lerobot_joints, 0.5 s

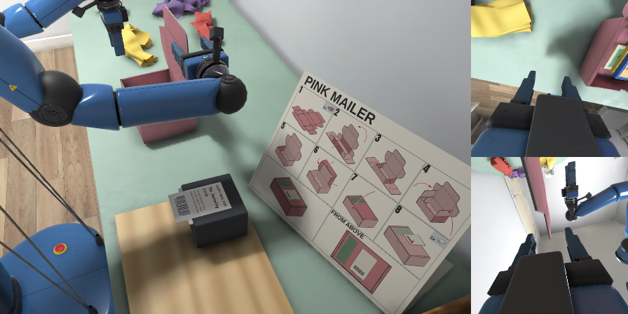R joints 9 26 61 90 -99 88, 583 -70 256, 0 100 0, -100 0 1, 61. L joints 8 6 106 0 -112 -8, 461 270 122, 0 0 -100, 0 -100 0, 55. Torso joints 773. Base. Camera 316 -913 713, 30 67 -68, 91 -42 0
{"right_j1.pos": 8.7, "right_j2.pos": 26.3, "right_j3.pos": 61.1, "right_j4.pos": 89.6, "right_j5.pos": -98.9, "right_j6.pos": 87.8, "right_grip.pos": 65, "left_j1.pos": 8.0, "left_j2.pos": 6.3, "left_j3.pos": 105.8, "left_j4.pos": -0.2, "left_j5.pos": -112.1, "left_j6.pos": -8.3, "left_grip.pos": 58, "t1.pos": 772.7, "forward.pos": 0.0, "left.pos": 0.0, "turn_left.pos": 0.0}

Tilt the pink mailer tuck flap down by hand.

{"right_j1.pos": 6.1, "right_j2.pos": 25.7, "right_j3.pos": 62.1, "right_j4.pos": 89.8, "right_j5.pos": -96.3, "right_j6.pos": 88.1, "right_grip.pos": 32, "left_j1.pos": 8.0, "left_j2.pos": 6.3, "left_j3.pos": 105.8, "left_j4.pos": -0.3, "left_j5.pos": -112.1, "left_j6.pos": -8.3, "left_grip.pos": 58, "t1.pos": 772.7, "forward.pos": 0.1, "left.pos": 0.1, "turn_left.pos": 0.0}
